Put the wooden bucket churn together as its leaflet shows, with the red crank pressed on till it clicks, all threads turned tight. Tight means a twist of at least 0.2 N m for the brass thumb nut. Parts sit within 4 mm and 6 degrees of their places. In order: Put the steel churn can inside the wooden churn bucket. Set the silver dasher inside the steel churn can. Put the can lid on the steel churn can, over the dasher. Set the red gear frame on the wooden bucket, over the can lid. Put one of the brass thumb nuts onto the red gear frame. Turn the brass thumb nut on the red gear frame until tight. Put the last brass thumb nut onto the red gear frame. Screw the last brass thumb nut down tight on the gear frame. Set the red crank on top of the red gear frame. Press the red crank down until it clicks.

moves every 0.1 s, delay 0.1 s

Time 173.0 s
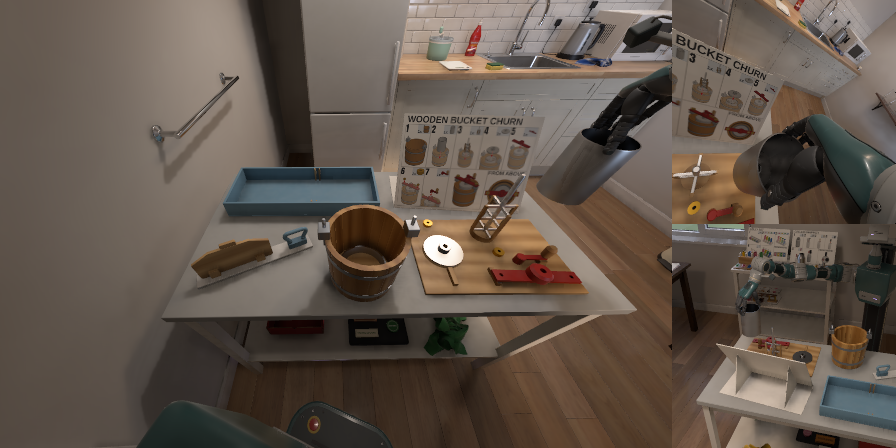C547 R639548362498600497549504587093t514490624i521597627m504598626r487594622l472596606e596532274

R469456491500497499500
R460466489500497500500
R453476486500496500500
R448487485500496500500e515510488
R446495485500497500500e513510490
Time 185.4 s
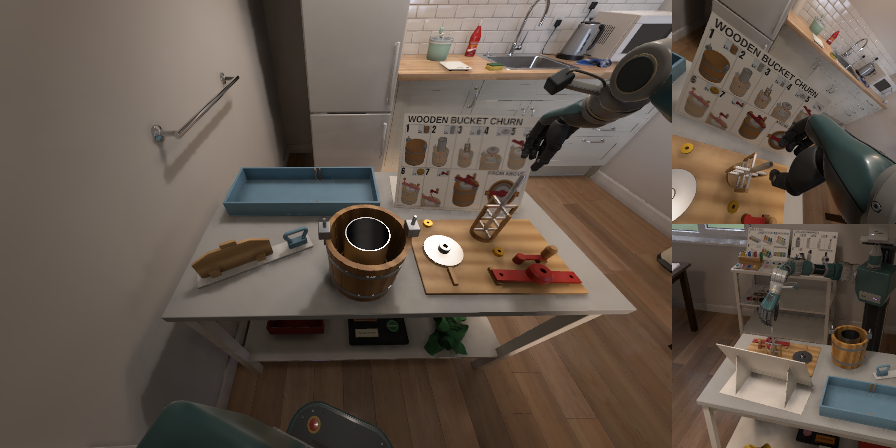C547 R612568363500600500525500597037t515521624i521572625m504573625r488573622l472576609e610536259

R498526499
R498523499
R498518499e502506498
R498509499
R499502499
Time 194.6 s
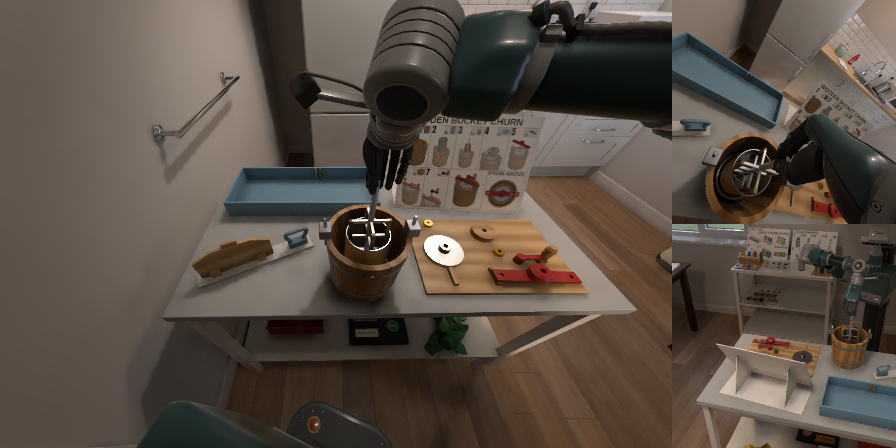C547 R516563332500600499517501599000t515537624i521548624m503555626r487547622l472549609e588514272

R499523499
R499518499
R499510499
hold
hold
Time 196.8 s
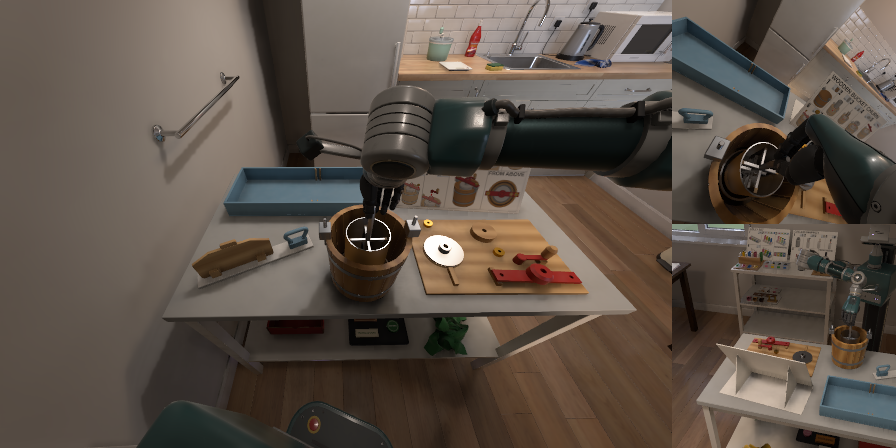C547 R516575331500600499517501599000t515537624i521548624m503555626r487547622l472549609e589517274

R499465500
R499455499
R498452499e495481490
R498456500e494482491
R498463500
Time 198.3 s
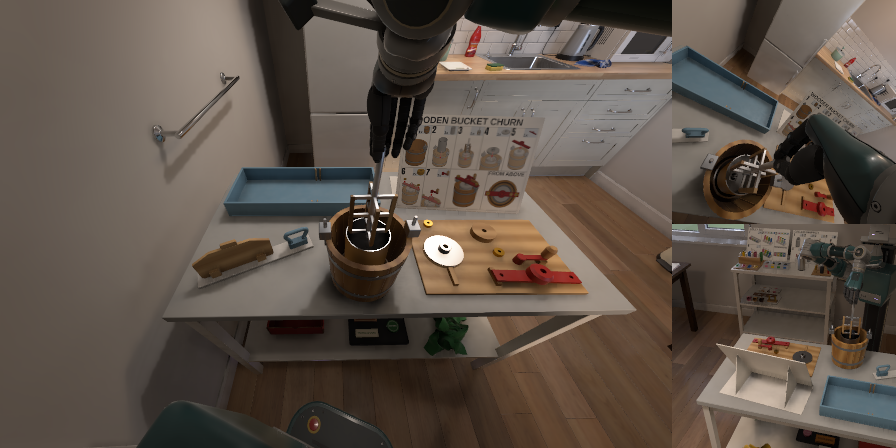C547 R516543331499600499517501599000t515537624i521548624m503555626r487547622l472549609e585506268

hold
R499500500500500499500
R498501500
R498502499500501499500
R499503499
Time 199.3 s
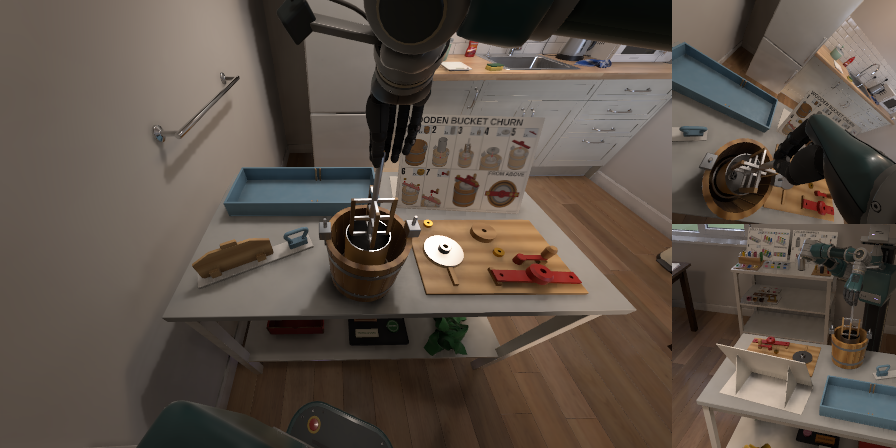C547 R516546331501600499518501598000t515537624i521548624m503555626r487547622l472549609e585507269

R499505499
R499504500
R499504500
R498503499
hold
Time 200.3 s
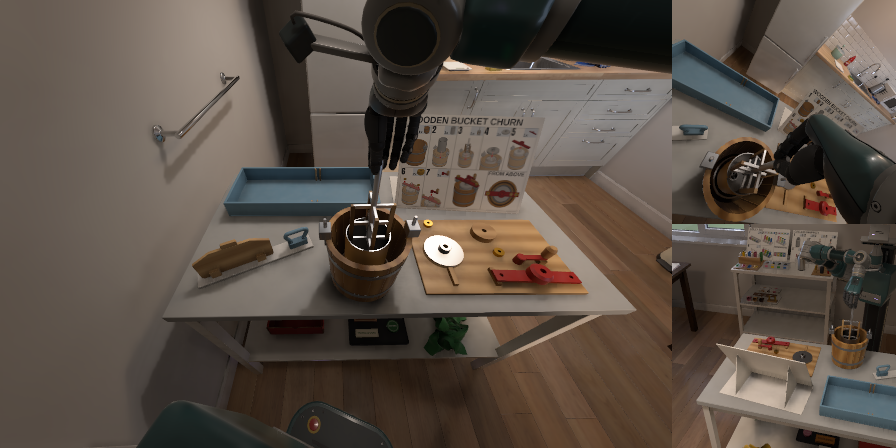C547 R516549332501600499518501598000t515537624i521548624m503555626r487547622l472549609e586508270

R499533499e504510505
R498535499e504513507
R498533499e503513507
R499529499
R499523499
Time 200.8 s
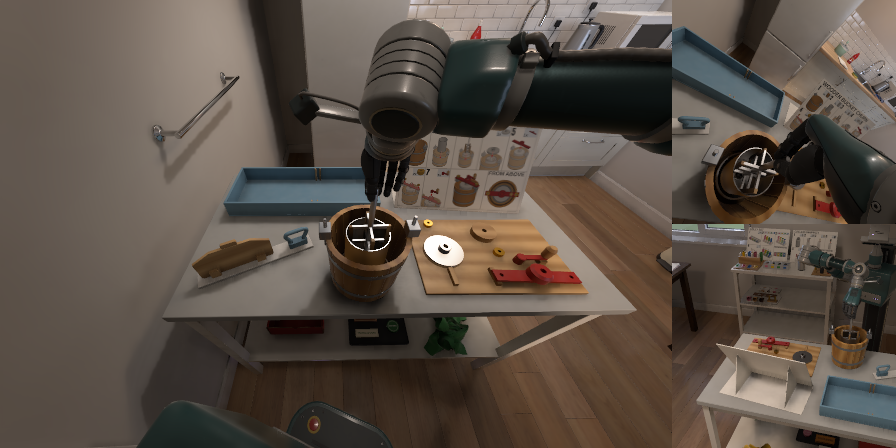C547 R516567331501600499518501598000t515537624i521548624m503555626r487547622l472549609e588514273

R499518499
R498510499
hold
hold
hold
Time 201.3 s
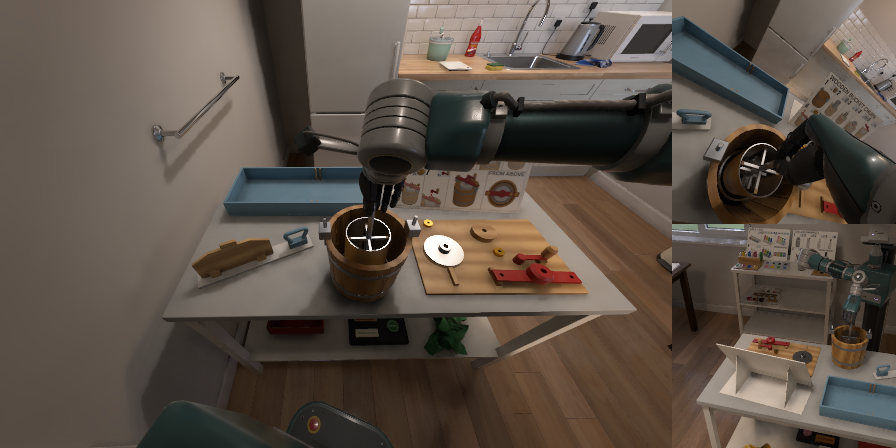C547 R516573331501600499518501598000t515537624i521548624m503555626r487547622l472549609e588517274

hold
hold
R500500499
R500501499
R499503499
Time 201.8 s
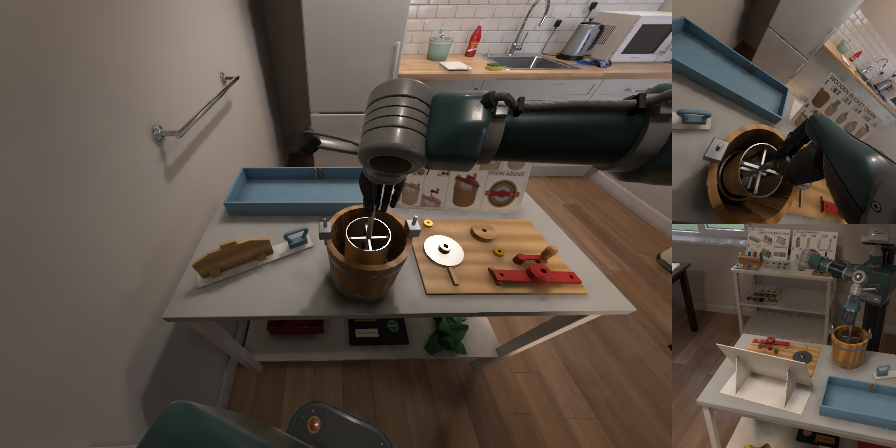C547 R517574331501600499518501598000t515537624i521548624m503555626r487547622l472549609e588517274

R498504499
R498504499
R499504499t496510497m501492497
R499499499
hold
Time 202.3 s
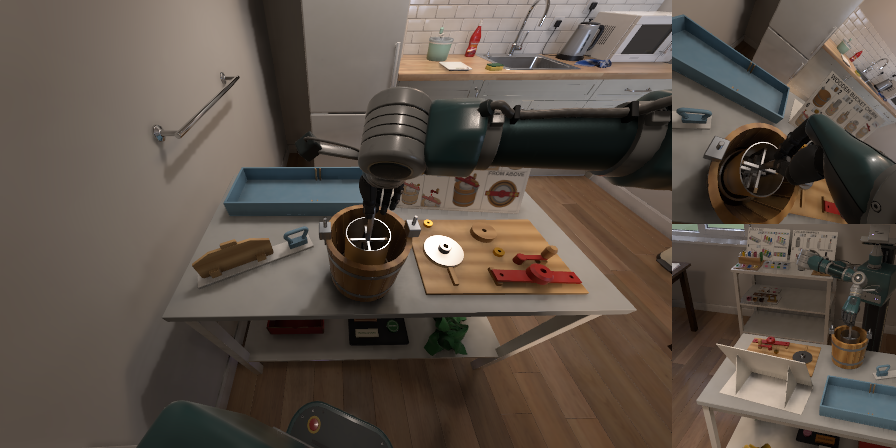C547 R516575331501600499518500598000t515537624i521548624m503555626r487547622l472549609e588517275

hold
hold
hold
hold
R499485500
R499468500
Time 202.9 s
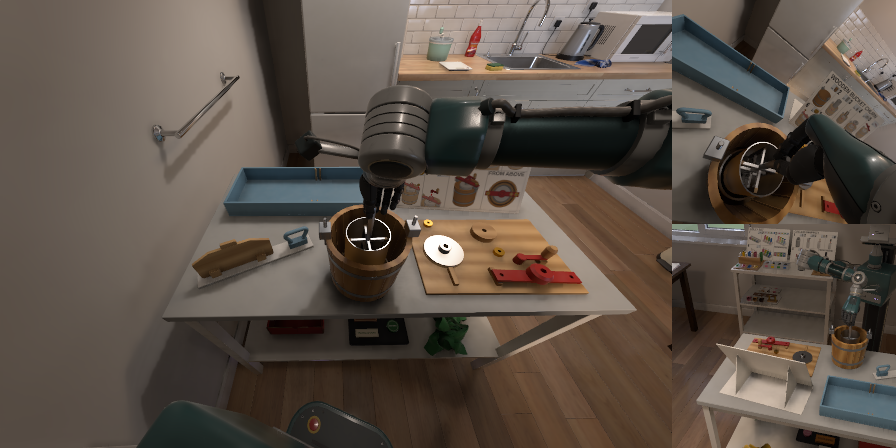C547 R517573331501600499518501598000t515537625i521548624m503555626r487547622l472549609e588517274

R499456499
R499453499e496482489
R498455500e495482490
R498460500
R498468500
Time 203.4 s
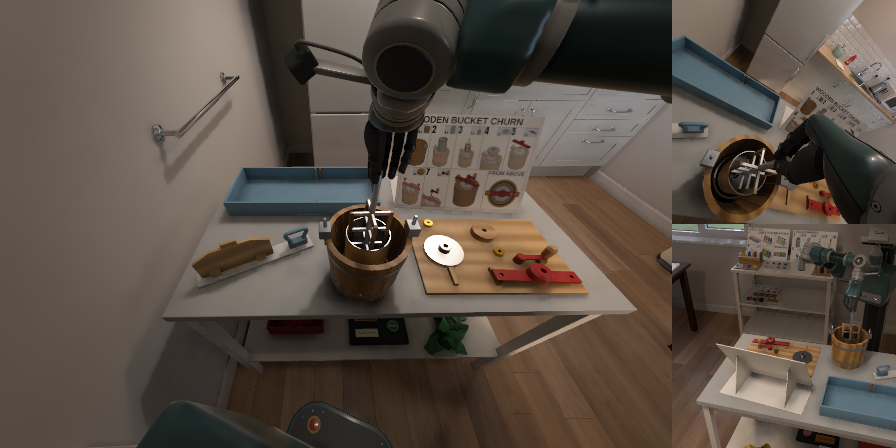C547 R517550331501600499518501598000t515537625i521548624m503555626r487547622l472549609e586508269

R499476500
R499487499
R498495499
hold
hold
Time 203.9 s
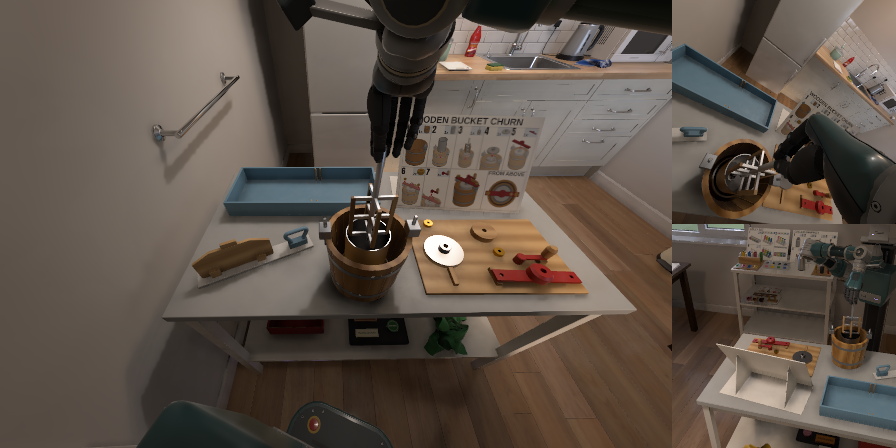C547 R516543331501600499518501598000t514537625i521548624m503555626r487547622l472549609e585506269

R499500499
hold
hold
hold
hold
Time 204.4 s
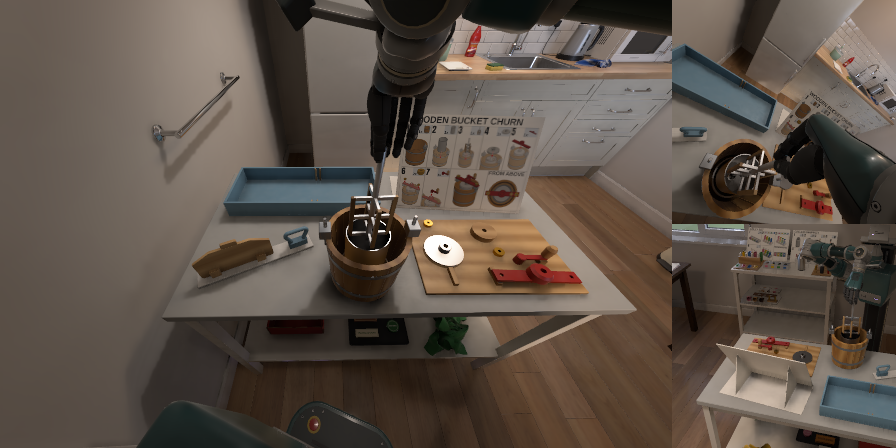C547 R517543331501600499518501598000t514537625i521548624m503555626r487547622l472549609e585506268

R499500500501501500500
R500500500502503500500
R500500500501503500500
R500501500501502500500
R499503500
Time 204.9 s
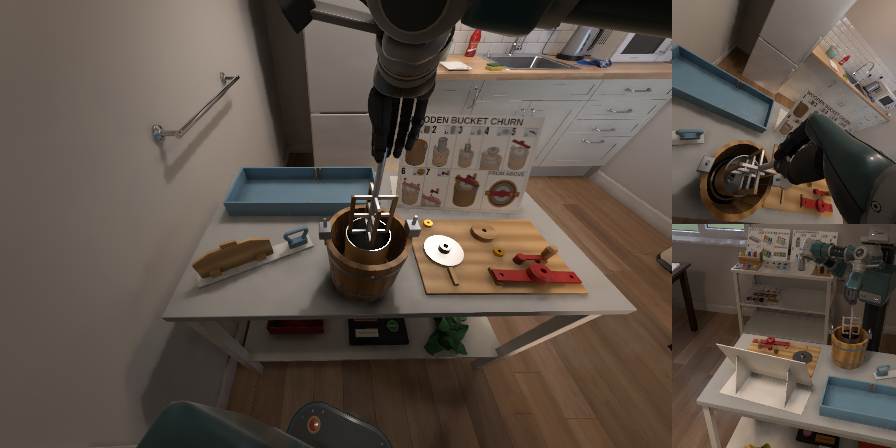C547 R517544332500600501521499598000t514537625i521548624m503556626r487547622l472549609e585506268

R499504499
R498504499
R498504499
R498504499
R499504499
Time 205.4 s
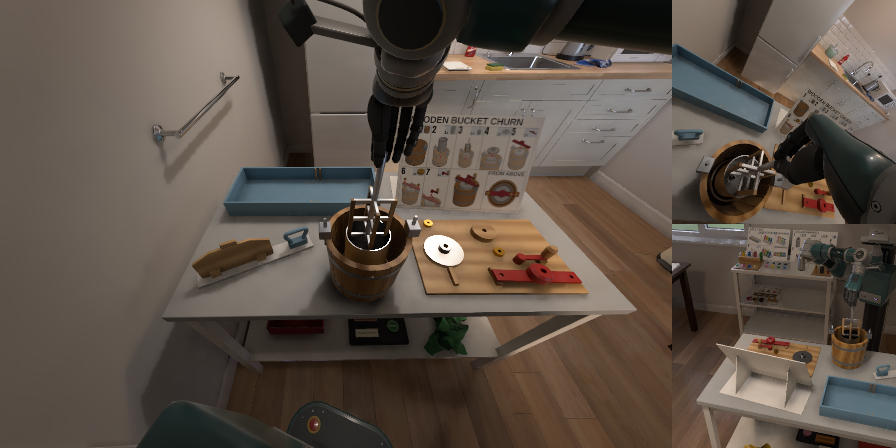C547 R517546332500600501521499598000t514537625i521548624m503556626r487547622l472549609e586507269

R499504499
R499504499
R498504499
R498503499
hold
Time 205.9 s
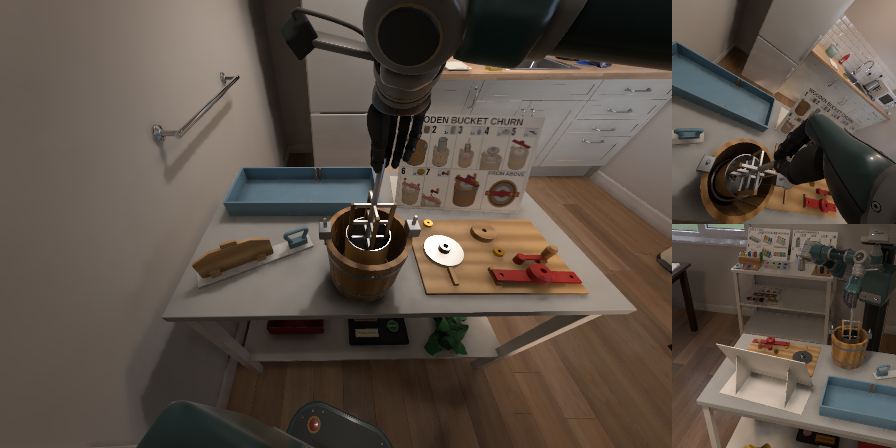C547 R517549332500600501522499598000t514537625i521548624m503556626r487547622l472549609e586507269

hold
hold
R499512500e501502501
R499524500
R499533499
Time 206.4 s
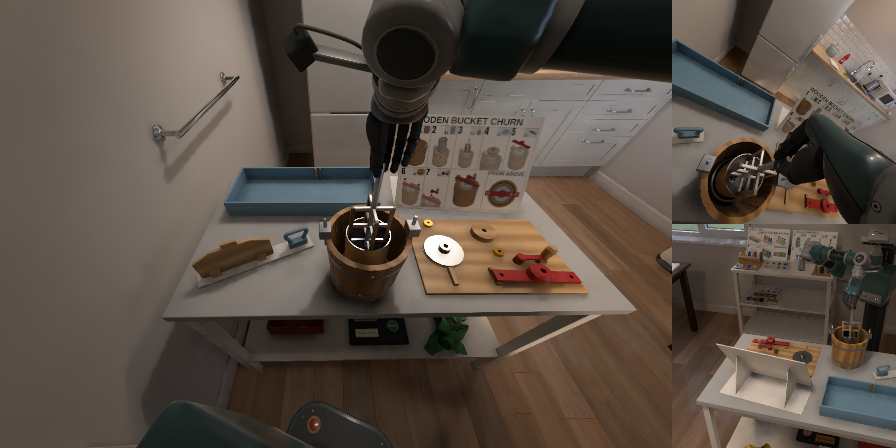C547 R517554332500600501521499598000t514537625i521548624m503556626r487547622l472549609e587509270

R499535499
R498533499
R498528499
R498523498e501508505
R499518499e500505503
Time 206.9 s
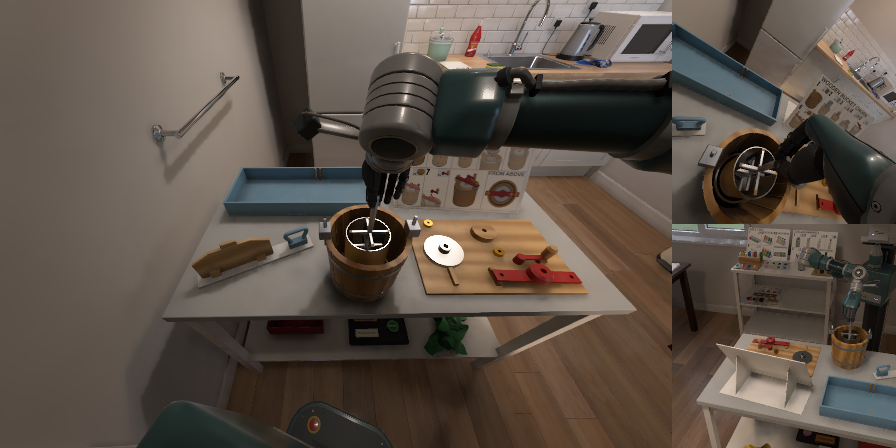C547 R517569332500600501522499598000t514537625i521548624m503556626r487547622l472549609e588515273

R499510499
Rt497510496m502491495
hold
hold
hold
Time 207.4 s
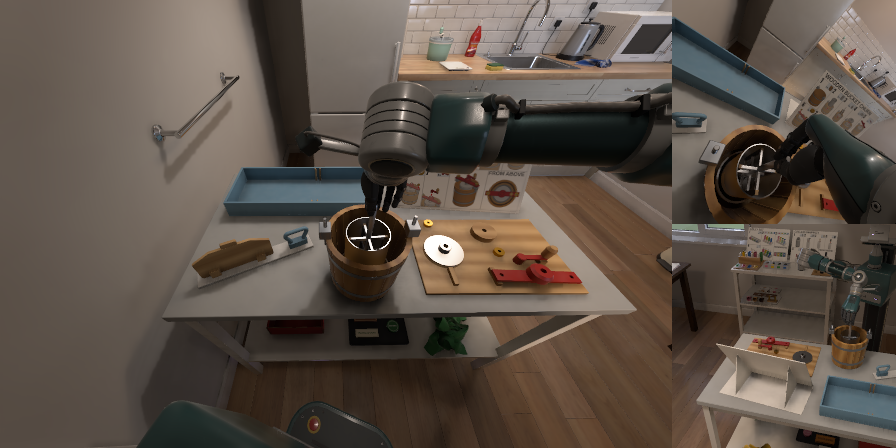C547 R517573332500600501521499598000t514536624i521547624m505556626r487547622l472549609e588516274

hold
R499500499
R499501499t499510497
R498503499
R498504500
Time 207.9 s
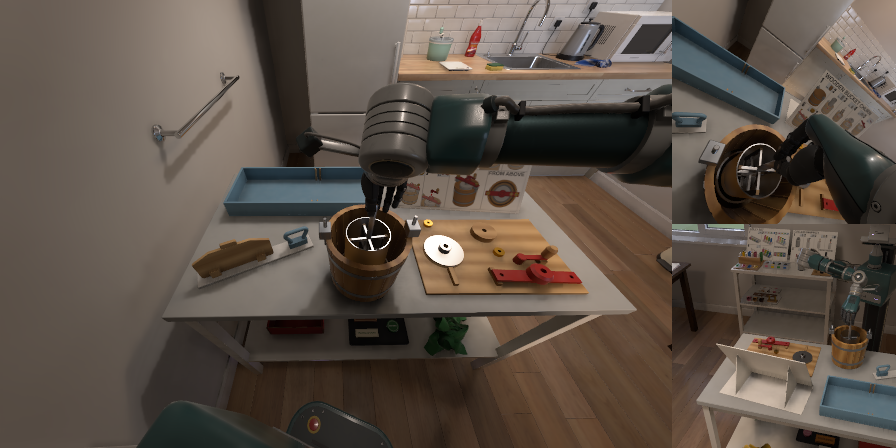C547 R517574332500600501522499598000t514536624i521547624m505556626r487547622l472549609e588516274

R498504500
R499504499
R499505498
R499499499
hold
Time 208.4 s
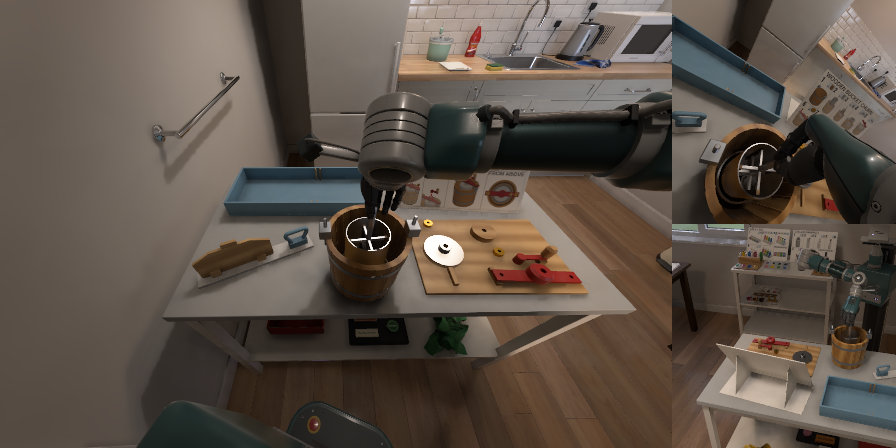C547 R517575332500600502522498598000t514536624i521547624m505555625r487547622l472549609e588517275

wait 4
Rt500506498m500496498
Rt500501500i500499500m500499500
Rt500499500i500501500m500501500r500501500l500501500
Rt500498500i500502500m500502500r500502500l500502500
Rt500498500i500503500r500503500l500503500
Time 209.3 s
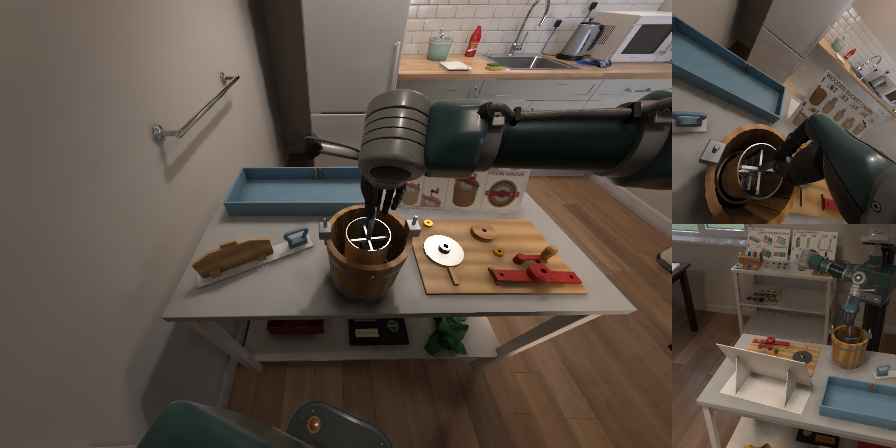C547 R517575332500600501522499598003t515534625i521547624m505557626r487548622l472550609e588517275

Rt500497500i500504500m500503500r500504500l500504500
Rt500493500i500514501m500507500r500511500l499512500
Rt500489499i500519501m500512499r500516500l500516500
Rt500493499r501513500l500514500
Ri500509501r500510500l500509500
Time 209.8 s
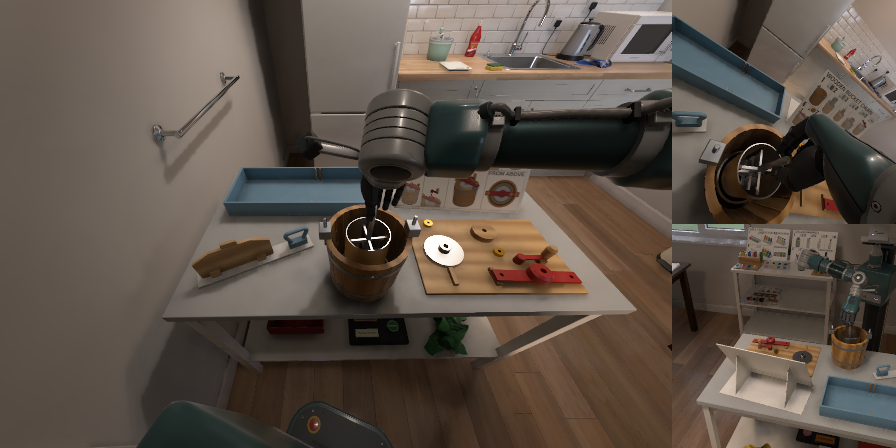C547 R517575332500600501522499598027t515524624i521566625m505568625r487564622l472566609e588517275

Rr500506500l501506500
Ri500502500
Ri500501500
hold
R499492499
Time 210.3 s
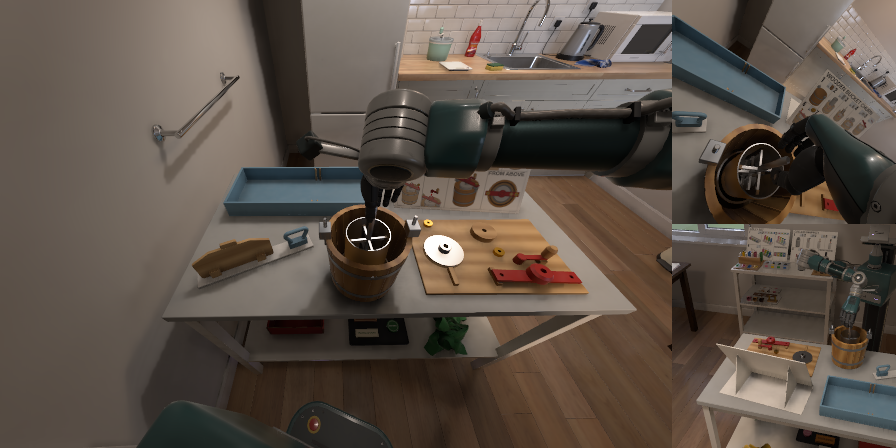C547 R517575332500600501522499598031t515524624i521569625m505570625r487570622l473572609e588517275

R499479499
R499472499
R498473500
R498481500
hold
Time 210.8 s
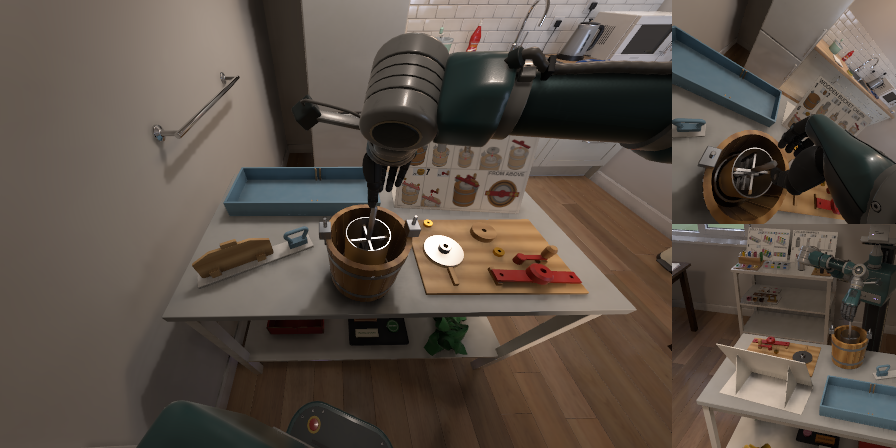C547 R517563332500600501521499598031t515524624i521570625m505570625r487570622l473572609e588513272

hold
hold
Rt500499501i500502501
Rt500492502i501511502m500505501r500495497l500499499
Rt500479502i502523501m500517502r501479485l503486495
Rt500470499i502527499m501529501r502472467l506471480
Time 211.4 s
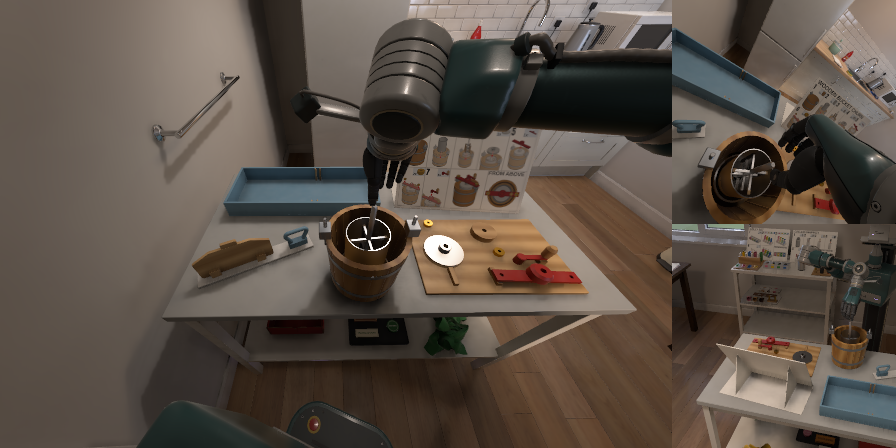C547 R517563332500600501522499598048t514516626i522581627m505576626r488562617l473568608e588513272

Rt501472497i502525497m502530499r503477454l506470463
Rr502491460l503482459
Rr501498481l500497473
Rl500501487
Rm500501500r500500498
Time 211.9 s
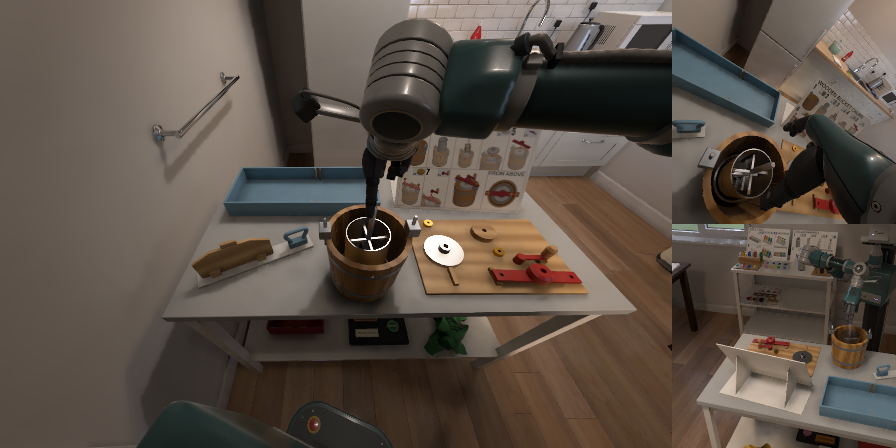C547 R517563332500600501522499598096t515488623i524606624m506606625r490539569l478539562e588513272

R504499500502500499500t500510501i500495501m500494500l501500497
R513498502507499499500t500516501i500489501m500488500
R523498503512498499500t499515501i500488501m500488500l500500499e523505481
R531498505515498499500t499513500i500489500m500488500e529509476
R534498506517498499500t500507500i500489500m500488500e531514474
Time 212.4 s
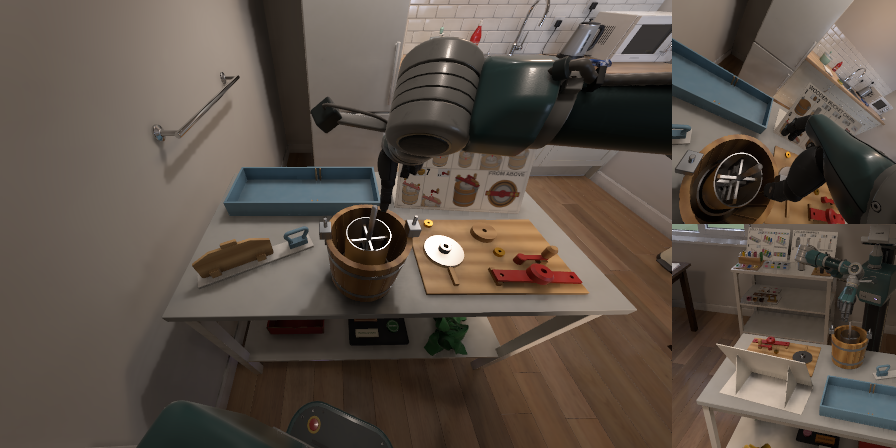C547 R527562334502599517519483597073t515505624i524592626m506593625r490540567l479539560e596515265

R534499506518498499500t500507500i500489500m500488500e531518473
R534499506518498498500t500505500i500501500m500499500r500501499e529520472
R534499505518498498500t500510500i499500500m500499500r500501498l500500499
R535499506517498498500t500503500i500496500m500497500r500500499l500499500
R538499507516498498500i500497500m500496500l500499500
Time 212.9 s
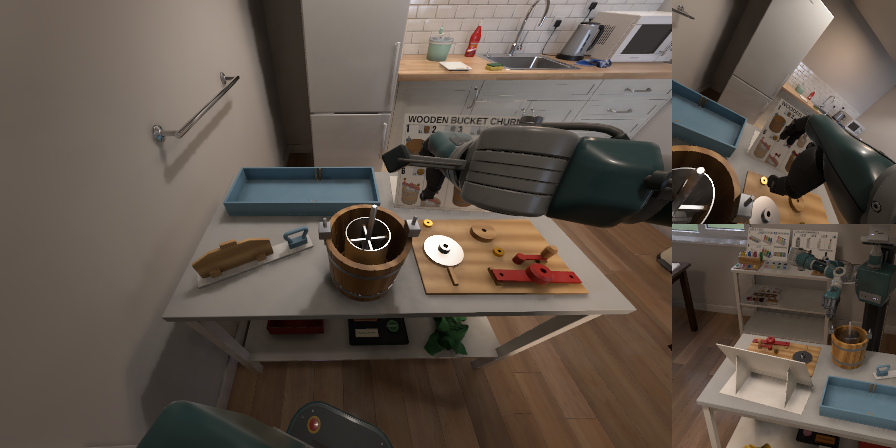C547 R546561339503588548515452587054t515516624i523585626m506584625r490540565l479539559e611526250

R541503509512498498500i501500500m500498500l500500501
R545508510506497498500i500501500e517523466
R544516511501497498500t500499500i500497500m500499500e513518470
R539526509500497498500e510519476
R529536507497498498500
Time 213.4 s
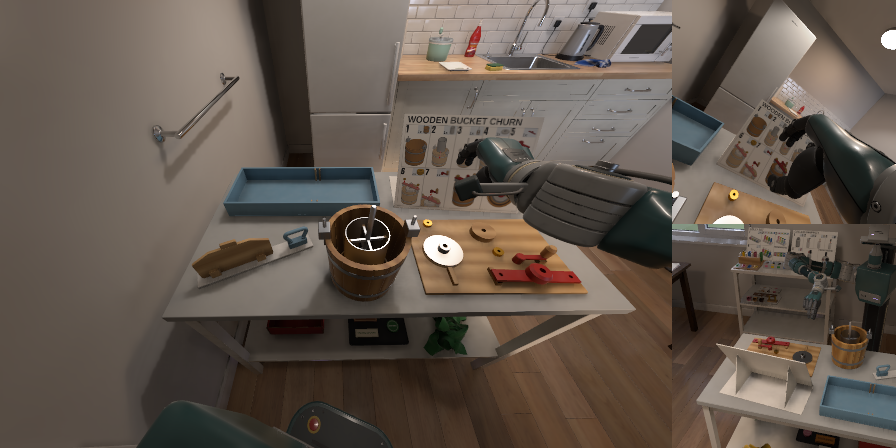C547 R567566344504582557509443582053t515514624i524582626m506581625r490540566l479539560e619536236

R519540506491498499500
R510539505487498500500
R504537503484498500500
R501535501483498500500e494491516
R499534501483498500500
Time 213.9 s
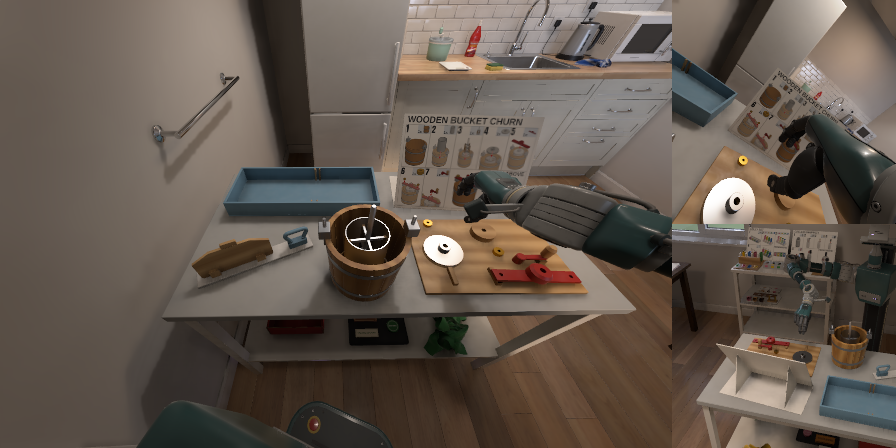C547 R576589346502593536505464593052t515513624i523581626m506580625r490540566l479539560e619539238

R499534502482498500500
R499533502483498500500
R499530502485498500500
R499528501487498500500e492497519
R498525500489498501500
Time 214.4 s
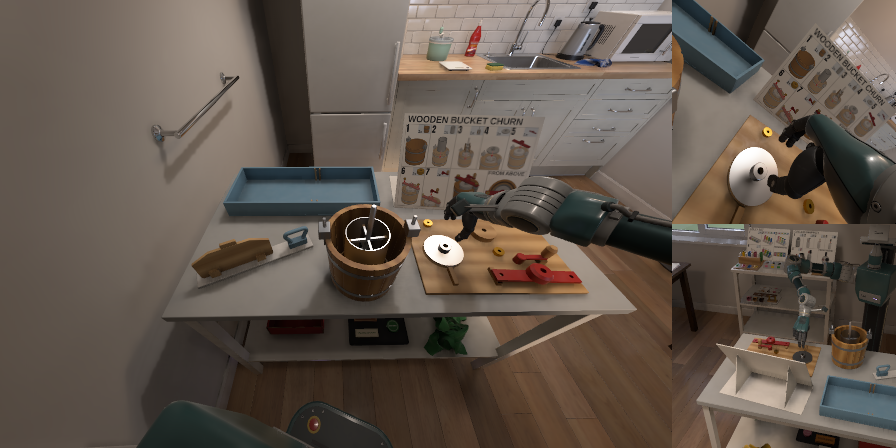C547 R576607346501600507501493600052t515513624i523581626m506580625r490540566l479539560e615537249

R498521500493499500500
R499515499497500500500
R499506499499500500500
hold
hold
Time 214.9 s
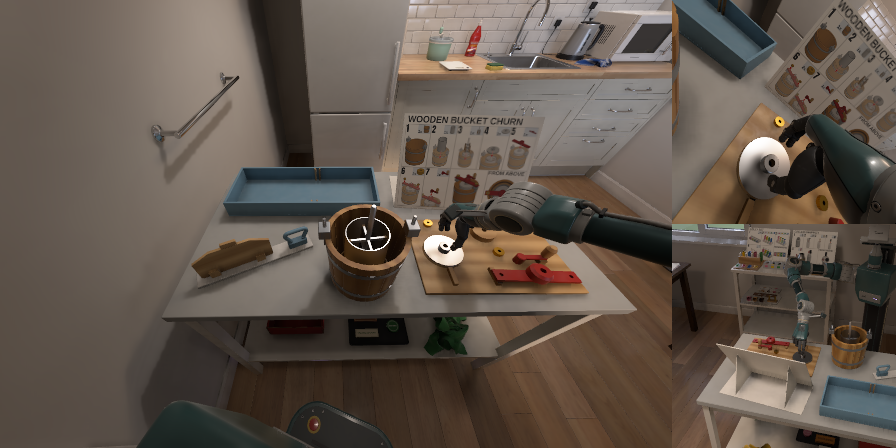C547 R576614346500600500500500600052t515513624i523581626m506580625r490540566l479539560e613538253

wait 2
R499500500
R499502500
R500503499
R500503499
R500503499
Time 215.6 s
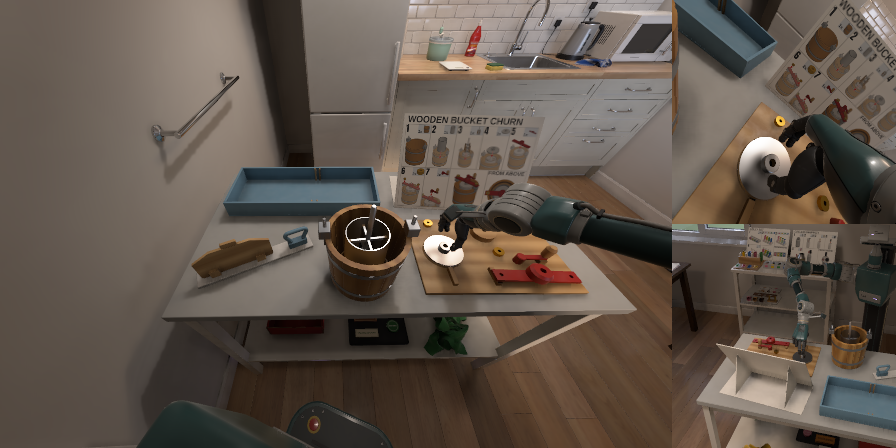C547 R576615346500600500500500600052t515513624i523581626m506580625r490540566l479539560e613539253

R500503499
R499504499
R499504499
R499505500
R499505500
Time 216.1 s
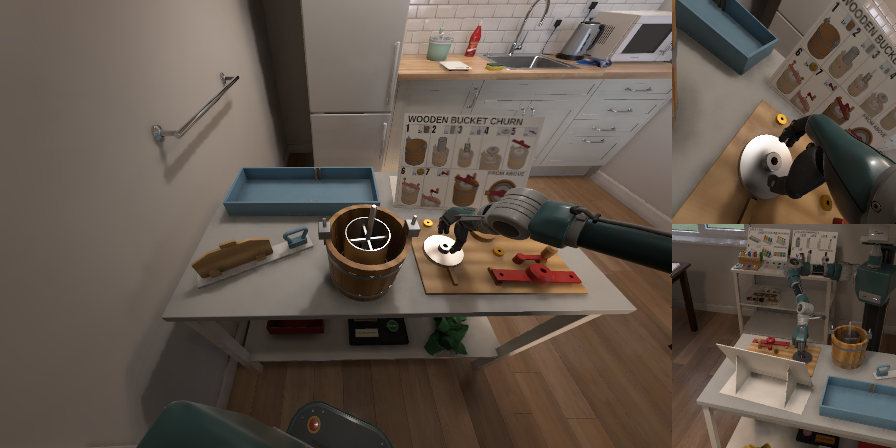C547 R576618346500600500500500600052t515513624i523581626m506580625r490540566l479539560e614540253

R498505499
R499504499
R499505499
R499505500
R499505500
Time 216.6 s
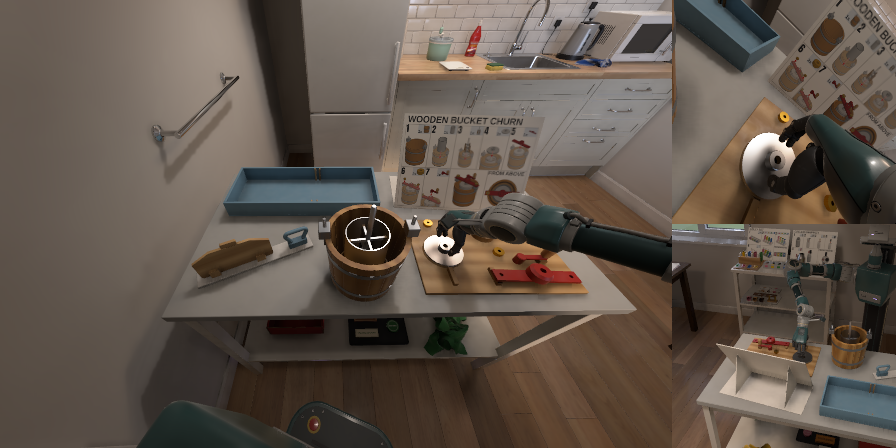C547 R576621346500600500500500600052t515513624i523581626m506580625r490540566l479539560e613542254

R499505499
R499505499
R498504499
R498504499
R498505499
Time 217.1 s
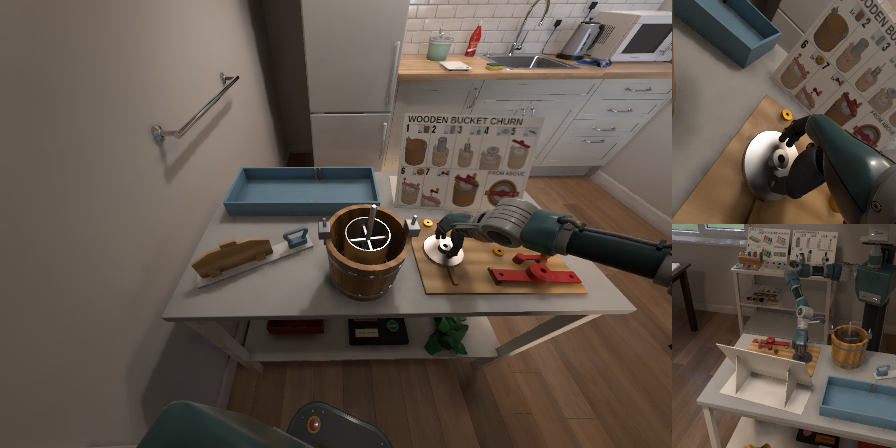C547 R576623346500600500500500600052t515513624i523581626m506580625r490540566l479539560e613543255

R499505499
R499505500e499499502
R499499499e500501500
hold
hold
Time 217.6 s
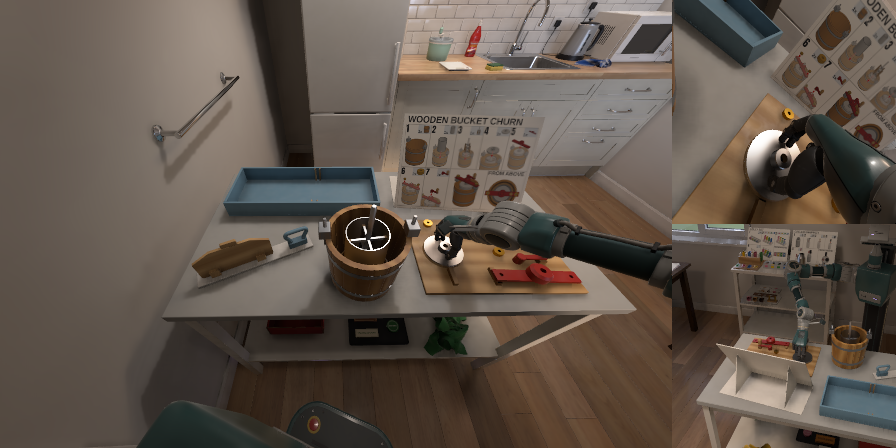C547 R576624346500600500500500600052t515513624i524580626m506580625r490540566l479539560e613544255

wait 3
R499498500t500501500i500499500m500499500
R499497500t500505500i500495500m500495500
hold
Ri500495500m500495500
Rt500504500i500494500m500495500
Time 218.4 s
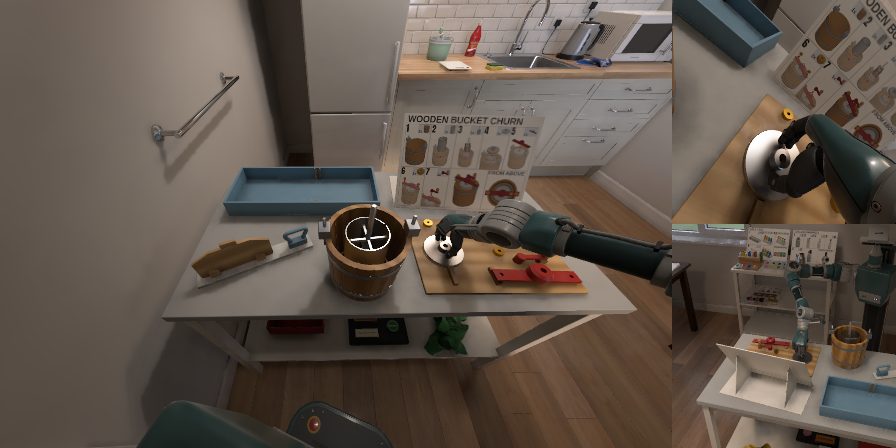C547 R576624346500600500500500600043t515517624i524576626m506576625r490540566l479539560e614544255

Rt500504500i500494500m500495500
Rt500504500i500494500m500495500
Rt500504500i500494500m500495500
Rt500504500i500494500m500495500
Rt500504500i500494500m500495500
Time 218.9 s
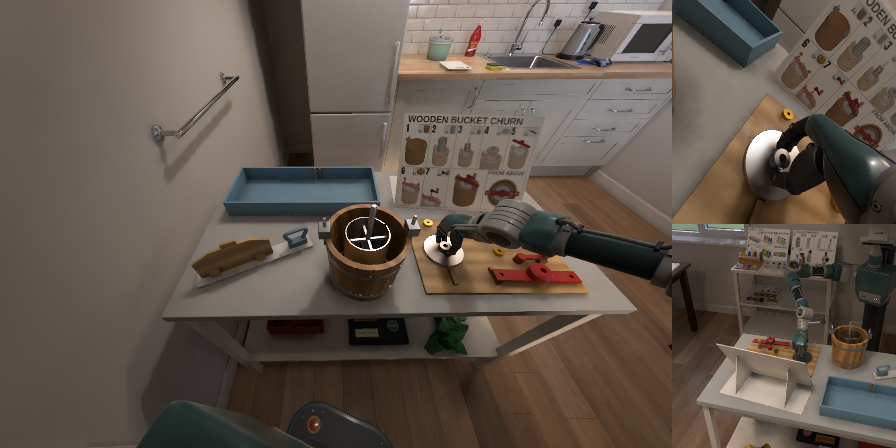C547 R576624346500600500500500600030t515523624i524567626m506568625r490540566l479539560e613544255

R498499499t500504500i500493500m500495500
Rt500505499i500496499m500498499l500500499
Rt501515496i499493497m500494497r500501498l500500498
R499497499t502525492i498490495m500490495r500500497l501500497
R499485499t503526492i498488496m499489495
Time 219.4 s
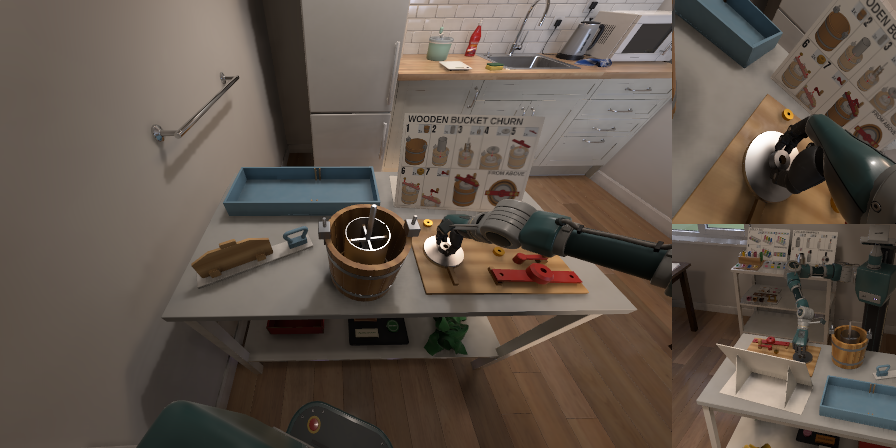C547 R576624346500600500500500600024t515525624i524563625m506566625r490540565l478539559e614544254

R499471500t502525492i498487496m499487495r500500497l501501497
R499459500r500500497
R497452499l500500498e499478492
R494449498r499500497l500500498e498476492
R491450497e497478493
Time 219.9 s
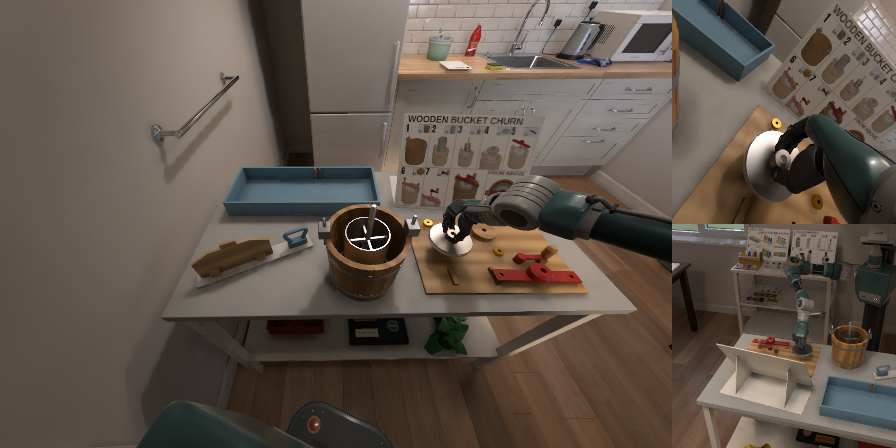C547 R576605346500600500500500600022t515526624i524562625m506565625r491540560l479540555e613534250

R487452496t503525492r500501497l500501498e496481495
R482453494e495481497
R476455492e494480498
R472457491r499501499l500501498e492480500
R468462489e490480501
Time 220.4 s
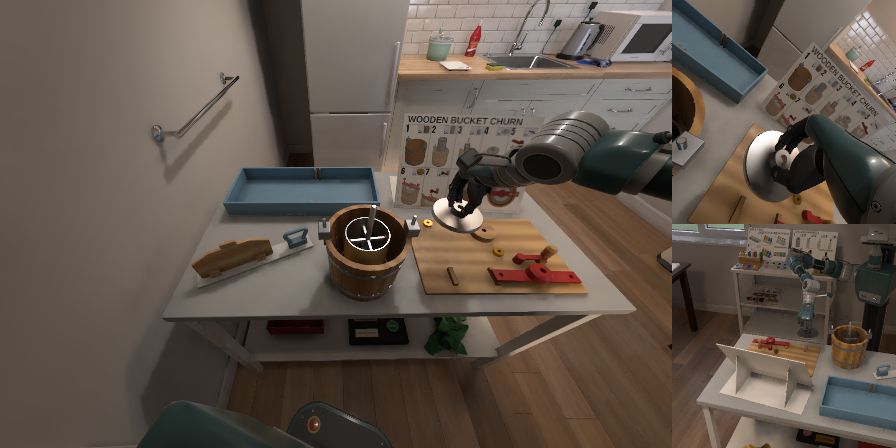C547 R568583343500600500500500600022t515526624i524562625m506565625r491541557l479541553e611525248

R465465487e489480502
R463467486r500501499e487479504
R461470486
R461474486
R462478487
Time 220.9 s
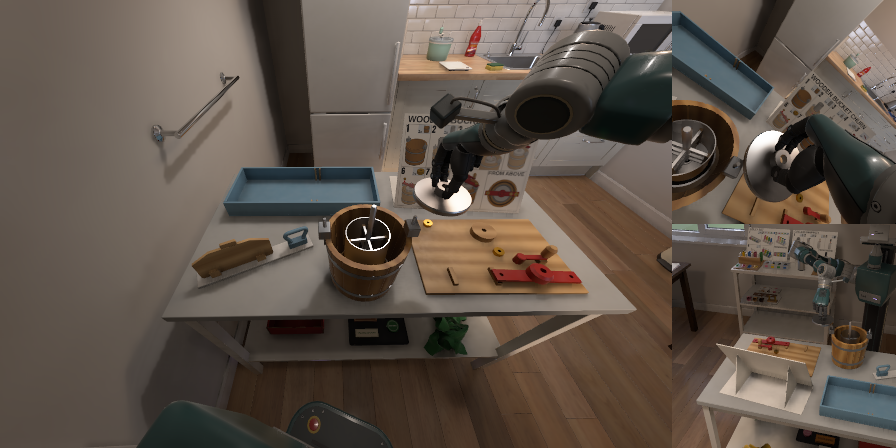C547 R548563336500600500500500600022t515526624i524562625m506565625r490542556l478542551e603512251

R464484488
R468491489
R477503491e490492505
R487511495
R494509497
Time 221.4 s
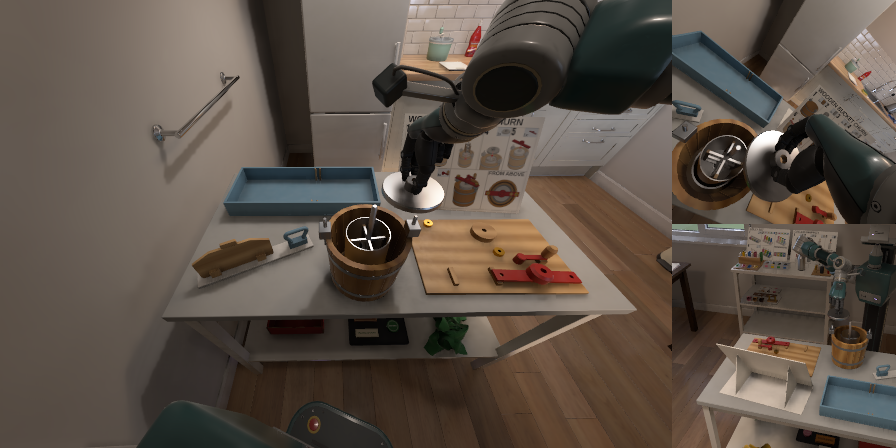C547 R533558331500600500500500600022t515526624i524562625m506565625r490542556l478542551e598506254

hold
hold
hold
hold
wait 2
R487501500
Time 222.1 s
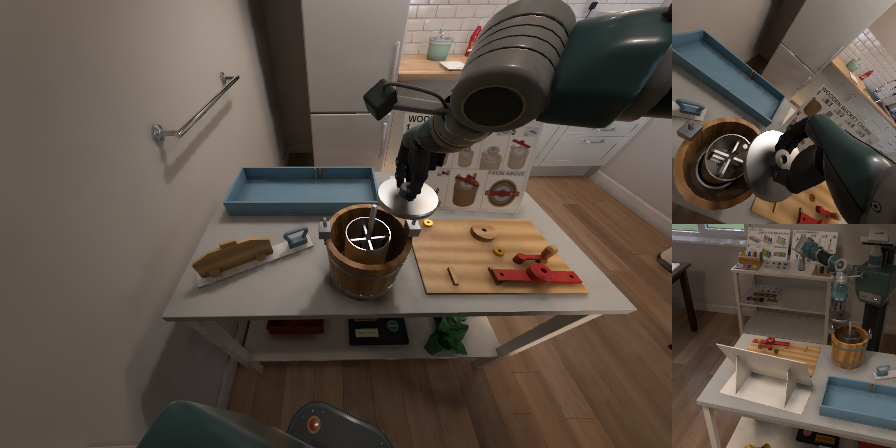C547 R532560330500600500500500600022t515526624i524562625m506565625r490542556l478542551e597506254

R475502501
R470502501
R472502501
R478505500e485494511
R485507499
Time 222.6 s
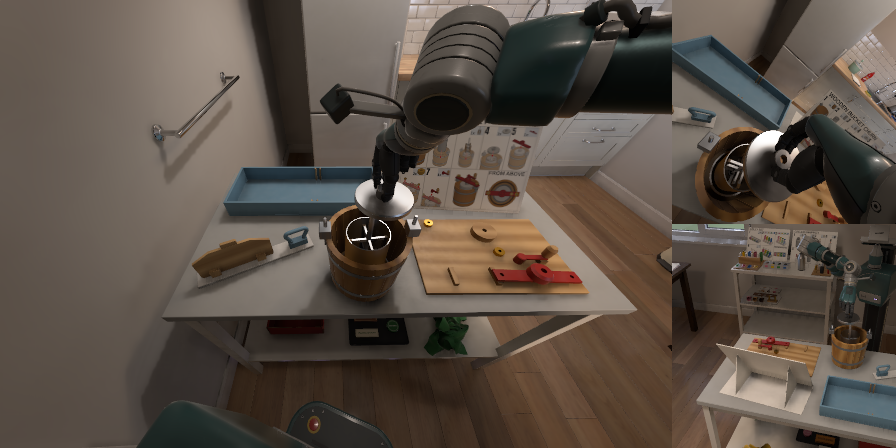C547 R520562331500600500500500600022t515526624i524562625m506565625r490542556l478542551e591504260

R492505499
hold
hold
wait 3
R498500499
R498502499
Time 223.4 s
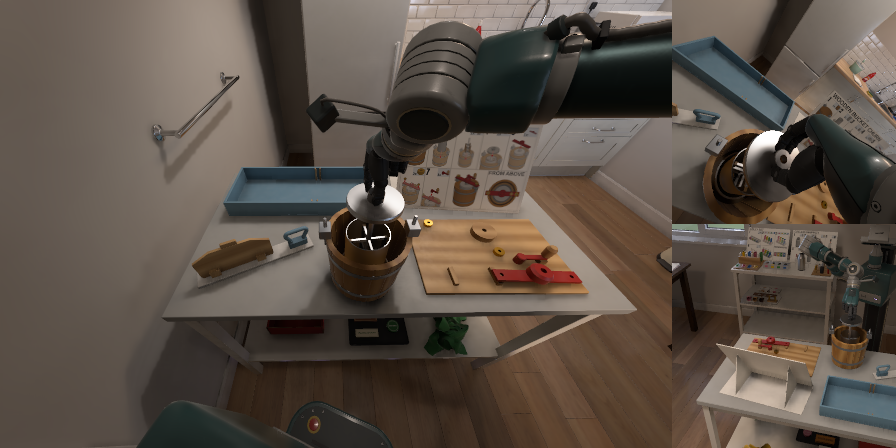C547 R517564331500600500500500600022t515526624i524562625m506565625r490542556l478542551e588503263

R499504499
R499505499
R499505499
R498505499
R498505499
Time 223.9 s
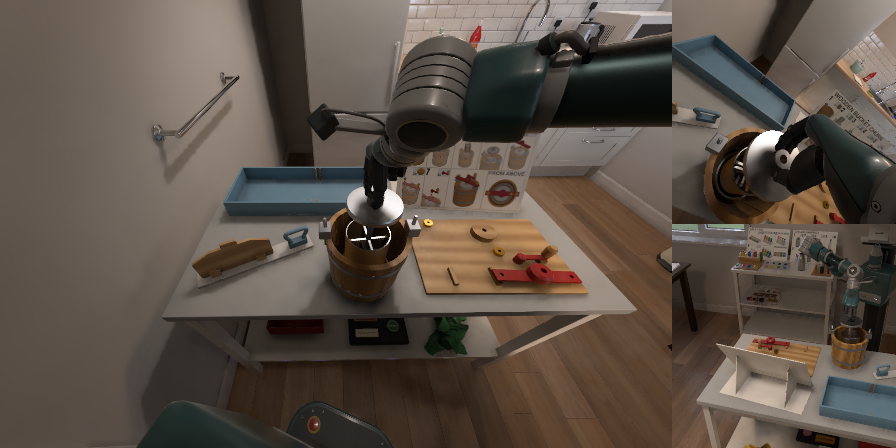C547 R517566331500600500500500600022t515526624i524562625m506565625r490542556l478542551e588504263

R498504499
hold
R499500500
hold
hold
R497510498
